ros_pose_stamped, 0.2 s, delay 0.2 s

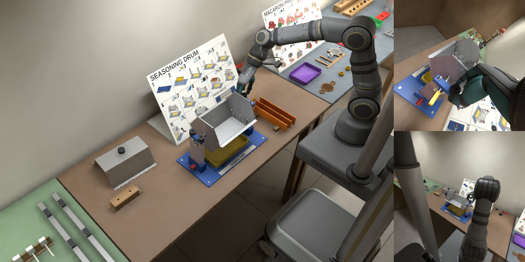R 418 221 190, 0 -1 -100, 3 100 -1, 17, tips 13 19 105, 13 60 105, 6 37 62. Base. Camera -236 1101 1116, 50 -48 -72, -70 -72 -1
pose: {position: {x: 0.4184, y: 0.2205, z: 0.1904}, orientation: {x: 0.013, y: 1.000, z: -0.005, w: 0.000}}
gripper: {position: 0.0171}
thumb: {thumb_x: 0.0127, thumb_y: 0.0188, thumb_z: 0.1045}
index: {index_x: 0.0129, index_y: 0.0603, index_z: 0.1054}
middle: {middle_x: 0.0056, middle_y: 0.0366, middle_z: 0.0620}
base: {forward: 0.0000, left: 0.0000, turn_left: 0.000}

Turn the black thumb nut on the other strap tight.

pose: {position: {x: 0.4182, y: 0.2212, z: 0.1901}, orientation: {x: -0.527, y: 0.850, z: 0.001, w: 0.000}}
gripper: {position: 0.0174}
thumb: {thumb_x: 0.0128, thumb_y: 0.0186, thumb_z: 0.1045}
middle: {middle_x: 0.0056, middle_y: 0.0367, middle_z: 0.0621}
base: {forward: 0.0000, left: -0.0002, turn_left: 0.000}
